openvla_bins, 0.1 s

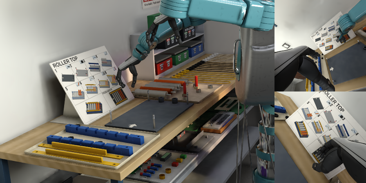R -43 -31 2085, 8 96 26, -96 1 26, 30, tips 15 24 124, 21 69 125, 4 70 125. L 109 -193 1786, 8 96 26, 96 0 -26, 96, tips 15 12 123, 21 -106 124, 4 -106 125. Base. Camera 623, -8 -96 -26

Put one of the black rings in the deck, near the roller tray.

128 128 128 128 128 128 81 128 128 128 128 128 128 128 128 128 128 128 128 128 128 128 255 128 128 128 128 128 128 128 128 128 129 132 128
